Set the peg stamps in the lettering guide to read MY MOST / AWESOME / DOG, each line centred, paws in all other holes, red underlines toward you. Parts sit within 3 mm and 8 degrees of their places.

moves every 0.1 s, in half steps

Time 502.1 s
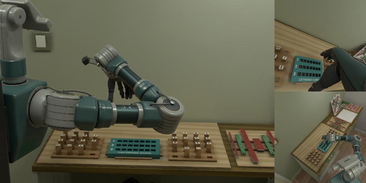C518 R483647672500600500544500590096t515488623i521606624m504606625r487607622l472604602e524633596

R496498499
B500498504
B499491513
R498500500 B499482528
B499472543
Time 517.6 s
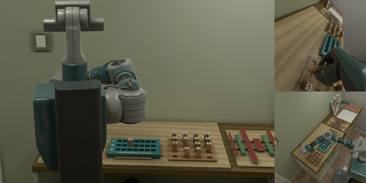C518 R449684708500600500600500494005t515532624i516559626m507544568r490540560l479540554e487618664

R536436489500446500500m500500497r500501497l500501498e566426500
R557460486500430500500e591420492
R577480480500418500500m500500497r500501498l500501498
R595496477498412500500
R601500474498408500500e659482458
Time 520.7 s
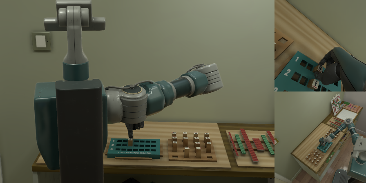C518 R495695696499600504507496600006t515531624i516560626m507545563r490542556l478542551e561614634

Ri500501500
Rt500499500i500502500
R499502498t500499500i500502500
R499500498t500498500i499503500
Rt500497500
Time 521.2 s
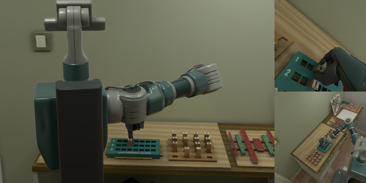C518 R495696697499600504507496600010t515529624i515563626m507545563r490542556l478542551e561614634

hold
hold
R499476498
R497454497
R484442500i500502500m500499503r500499502l500499502e500472498
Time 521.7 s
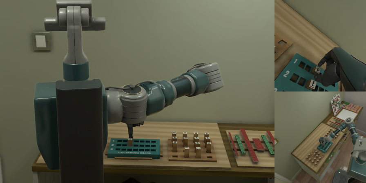C518 R495690697499600504507496600013t515527624i515564626m507545563r490542556l478542551e562613633

R468448504500498500500t500502500m500500504r500499504l500499503
R444462510m500498506l501498505
R424476516499498498500t500501500m500499506r500499506l501499503
R400490518499496498500m500500504l501498503
R388496519m499501504r500500504l501499503e414488571
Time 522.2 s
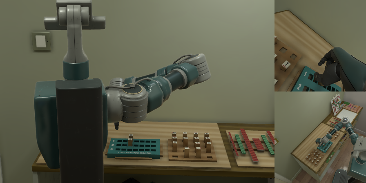C518 R478684700500600503505497600012t515528624i515566626m507543571r490540564l479539557e551608643

R382498519498496500500m499501503r500500502e400490569
R381498521r500500502l500500502e400494561
R381498521500496500500m500500502e395498554
R383500520500496500500l500500501
R394504518
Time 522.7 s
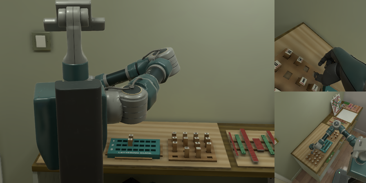C518 R449684706501600502502498600012t515528624i515566626m506543574r490540566l479539559e526606658

R409512516500498500500
R434522510
R455526507500498500500
R477520502
hold
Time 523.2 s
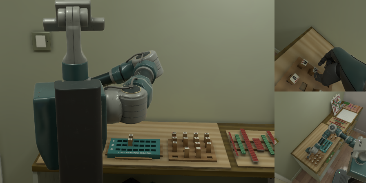C518 R436689709501600501501499600012t515528624i515566626m506543574r490540566l479539559e511610663

hold
hold
R499516498
R499530498t500502500i500495499
R499538496t500504500i501493499
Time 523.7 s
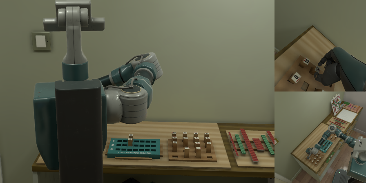C518 R436692709501600501501499600010t515529624i515564626m506543574r490540566l479539559e510612663

R499528498
R499516496t500504500i500495500
R499506498t500502499i500498499
R499500498t501507498i501492498m500500498r500500498l500500498
Rt501512496i502488495m500500497r500500497l501500497
Rt501513496i502487495m500500497
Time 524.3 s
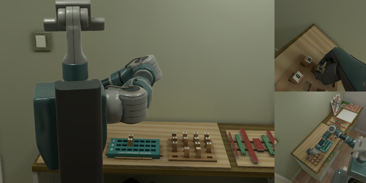C518 R436696709501600501501499600005t515531624i516560625m506544573r490540564l479539558e510615664

R499488498t501514496m500500497r500500497l501501497
R499470498m500500497r500500497
R501446496502508500500i502488496m500500497r500500497l500500498
R508428494500520500500m500500497r500500497l500500498
R520424487500536500500
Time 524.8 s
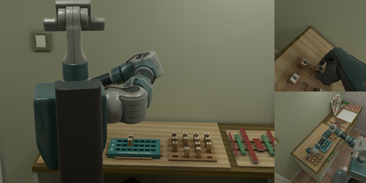C518 R437687708501600502507498600005t515532624i516560625m506544568r491540560l479540554e511610663

R537438474500554500500m500500497r500501497l500501498
R560462460500570500500
R582482445498582500500i502487496m500500497l500501498
R602494433498590500500m500500497r499501499e524494494
R611500427499594498500e539500491
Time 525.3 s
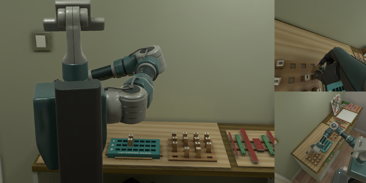C518 R453678698500600501562499579005t515532624i516560625m506544564r490541557l479541551e515605661

R614500426499594498500e543482486
R616502424499592498500m500501499r500501499l500501500e544468480
R611502429499588498500e551474478
R599506436499578498500e559498478
R579514450498564500500e554512481
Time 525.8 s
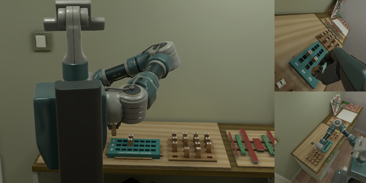C518 R480678681501600501599499515006t515532624i516560625m506545562r490542556l478542551e527601657

R555522462498546500500
R531522475498528500500
hold
hold
R499500498
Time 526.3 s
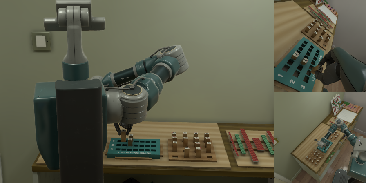C518 R488682675501600500600499493006t515532624i516560625m506545562r490542556l478542551e533603655

hold
hold
hold
R499514498500500498500
R499528498502498499500
R499540498
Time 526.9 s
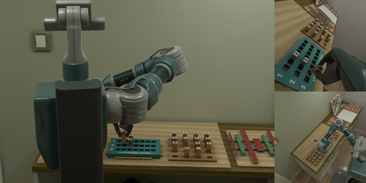C518 R488685675501600500600499493006t515532624i516560625m506545562r490542556l478542551e532605655

R499542498
R499538498
R499532498
R499526498
R499522498
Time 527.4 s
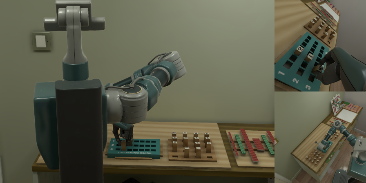C518 R488694675501600500600499494006t515532624i516560625m506545562r490542556l478542551e531610657

R499512498
R499504498
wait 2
R499500498t501507498i501493498
R500502498t500499500i500499500
Ri500501500
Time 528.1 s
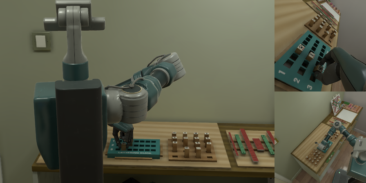C518 R489696675501600500600499494007t515531624i516560625m506545562r490542556l478542551e530611657

Rt500499500i500502500
Rt500499500i500502500
Rt500498500i500502500
R499500498t500498500
R499488498i499502500m500500501r500500501l500500501
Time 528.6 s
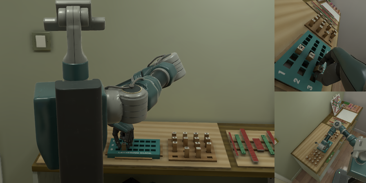C518 R489696675501600500600499494011t515528624i516563625m506545562r490542556l478542551e530611657

R499466498i499502500m500499505r500500503l501498503
R490448499m500499504r500499503l500499503
R475444502i500501500m500499507r500498507l501498505
R449454506500502500500r500499505l500499503
R423470509m500500503e434482523
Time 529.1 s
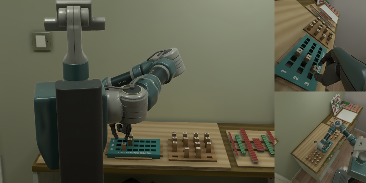C518 R484686676501600501600499493012t515528624i515566626m507543570r490540563l479540556e528606657

R400484512500502500500m500500502r500500502l500500502e398470528
R380492517500502500500m500500502r500500502e380478527
R370496516500504500500
R366500515m500500502r500500501l501500501
R374502515m500500502
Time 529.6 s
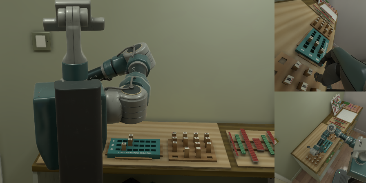C518 R455683681502600500600498491012t515528624i515566626m507543572r490541565l478539558e500604663

R389508513502502500500l500500501
R413516511
R436526507501502502500
R462524503
R484514500
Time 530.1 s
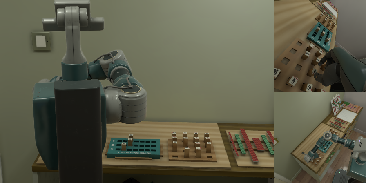C518 R435688684501600500599499489012t515528624i515566626m507543573r490540566l478539559e480611663

hold
hold
hold
hold
R499514498500496500500
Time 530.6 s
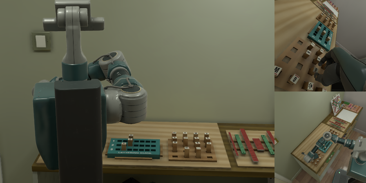C518 R435688684501600500599499489012t515528624i515566626m507543573r490540566l478539559e480611663

R499530498500494500500t500502500i500496500
R500536498t500504500i500494500
R500530498
R499516498t500504501i501494500
Rt501501500i501496499
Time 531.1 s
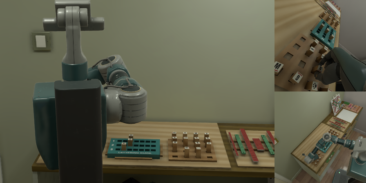C518 R435695684501600500600499492007t515530625i515561626m507543574r490540566l478539559e479615663

R499500498t501507498i501491497m500500499r500500499l501500499
Rt501513496i502487495m500500497r500500497l501500497
Rt501515495i502487495
R499488498t501516495i502486495m500500497r500500497
R499472498m500500497r500500497l501500498
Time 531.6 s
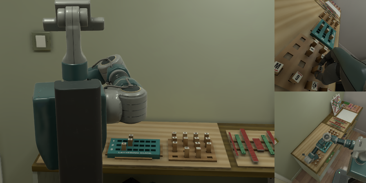C518 R435694684501600500600499492005t515531624i516559625m507543570r490540562l479540556e479615663

R502448499500494500500t502514496m500500497l501501498
R508428500500486500500m500500497r500500497l500500498
R524424502500472500500t502515495m500500497r500500497l500500498
R544438505500456500500
R571460512500442500500m500500497r500501498l500501498
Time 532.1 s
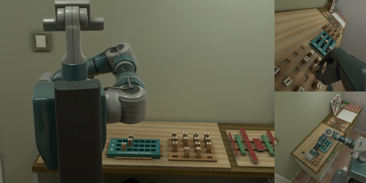C518 R441679685500600500599500515005t515531624i516559625m507544566r490540558l479540553e487603663

R597482516500432500500
R617496519500428498500e632460484
R627500520500426498500t502514496m500501498r499501499l500501499e646466471
R629498520500426498500e656474455
R629498520500426500500
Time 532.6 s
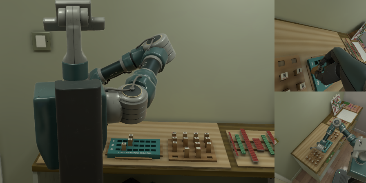C518 R471678690500600501571499570005t515531624i516559625m507545563r490542557l478542551e521594657

R627500518500426500500r500501499
R627498518500426498500
R619502518500430498500
R607506517500438498500e634572386
R585514513502450500500e602582400
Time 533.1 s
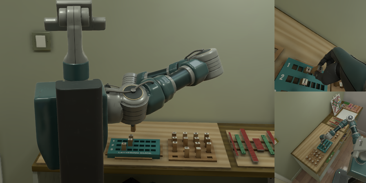C518 R500679695500600500520500598006t515531624i516559625m507545563r490542556l478542551e560601632

R564520508502466500500e567568424
R538518505502480499500e537540454
R514510502500490498500
hold
hold
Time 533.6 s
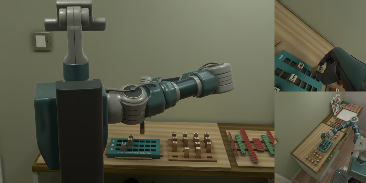C518 R507682696500600501507499600006t515531624i516559625m507545563r490542556l478542551e569610622

hold
R499514496
R499528496e504520499
R499540496
R499542498
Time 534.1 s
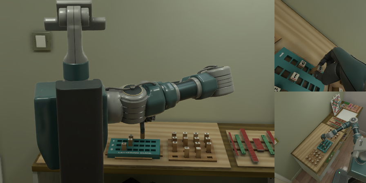C518 R508688696500600501507499600006t515531624i516559625m507545563r490542556l478542551e569613623

R497538497
R497532497
R499526498
R499522498
R499512498
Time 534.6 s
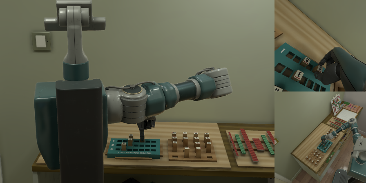C518 R507695696500600501507499600006t515531624i516559625m507545563r490542556l478542551e568615625

R499504498
hold
hold
R498500500t501508498i501493498
R498502500t500499500i500499500
Ri500501500
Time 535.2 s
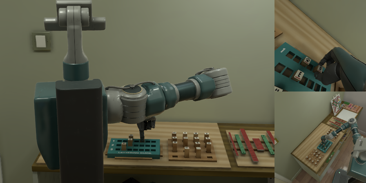C518 R507696696500600501507499600007t515530624i516560626m507545563r490542556l478542551e568615625

Rt500499500i500502500
Rt500499500i500502500
Rt500498500i499503500
Rt500497500
Rt500498500i499503500m500500502r500499502l500499501
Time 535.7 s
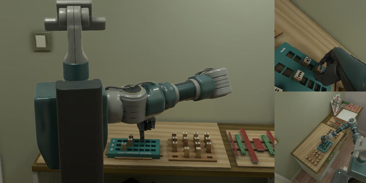C518 R507696696500600501507499600012t515527624i515563626m507545563r490542556l478542551e567616625

Rt501500500i500502500m500497504r500497503l500498504
R499490498t500501500i500502500m499499507r500499506l500499503
R499470498t500501500m499500504r500499504l501499505
R502450499m500500503r500500503
R516444500m500500502r500500502l501499504
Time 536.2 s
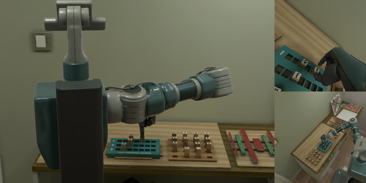C518 R508690696500600501507499600012t515528624i515566626m506543569r490540562l479539557e568614624

R534452503m500500502r500500502l500500502
R556466506m500500502r500500502l500500502
R578480510m500500502r500500502
R598490513m500500502r500500502
R606496513500502500500m500500502
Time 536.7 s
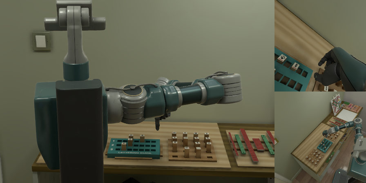C518 R526683698500600501507499600012t515528624i515566626m506543572r490540566l479539560e575616612

R610498514m500500502
R606502515m500501502
R596506512
R578514510
R556522506
